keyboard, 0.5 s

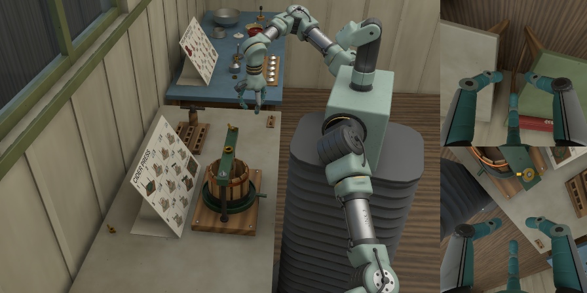R 111 871 1428, 2 100 -2, -25 2 97, 48, tips 0 -32 146, 28 16 147, -28 16 147. L 47 1105 475, -24 97 2, 56 16 -81, 44, tips 0 30 146, 26 -15 147, -26 -15 146. Base. Camera 1926, -1 60 80, 100 2 0

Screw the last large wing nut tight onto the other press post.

B -42 63 -15.0
